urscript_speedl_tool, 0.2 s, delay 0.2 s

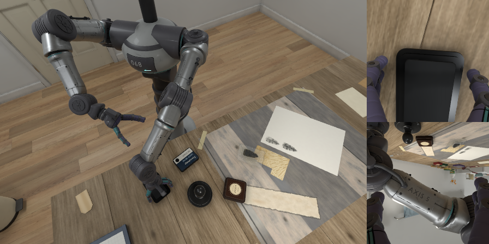R -189 477 284, 83 45 -32, 31 10 94, 83, tips 0 -50 96, 8 50 97, -8 50 97. L -133 670 139, 15 97 -21, -78 -1 -62, 80, tips 0 45 96, 8 -44 97, -8 -49 97. Camera 685, -6 84 54, 100 7 0

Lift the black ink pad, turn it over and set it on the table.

speedl(in_tool([0.000, 0.000, 0.000, 0.00, 0.00, 0.00]), a=5) # right
rq_move(0) # right
set_thumb([0.000, 0.000, 0.000]) # right
set_index([0.000, 0.000, 0.000]) # right
set_middle([0.000, 0.000, 0.000]) # right
speedl(in_tool([-0.014, -0.072, -0.135, -0.34, 0.24, -0.08]), a=5) # left
rq_move(0) # left
set_thumb([0.000, 0.000, 0.000]) # left
set_index([0.000, 0.000, 0.000]) # left
set_middle([0.000, 0.008, 0.003]) # left
